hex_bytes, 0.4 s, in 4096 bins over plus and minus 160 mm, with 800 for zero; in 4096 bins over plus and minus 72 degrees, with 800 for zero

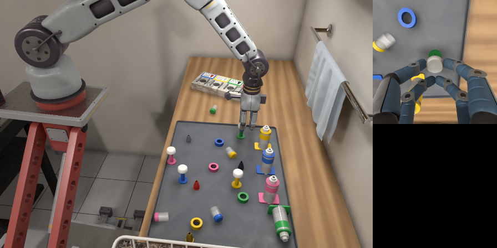R 216 676 883, 0 100 0, 14 0 99, 27, tips 18 -21 146, 18 22 146, -18 6 146, -18 -6 146. Base. Camera 739, -1 60 80, 100 1 0

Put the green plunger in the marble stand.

81F8E37248008017F2E9980087D7DA8007497C08007487A18008B97A1800800800
